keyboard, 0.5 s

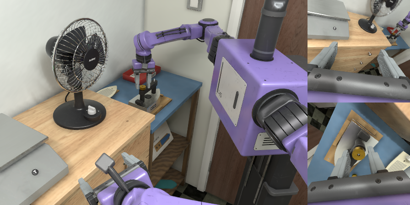R -17 631 1180, 0 100 0, -96 0 -26, 42. L -77 455 450, -46 36 81, 80 -22 56, 94. Base. Camera 775, 3 52 85, 100 -5 0

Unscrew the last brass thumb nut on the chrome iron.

R> d1 f2
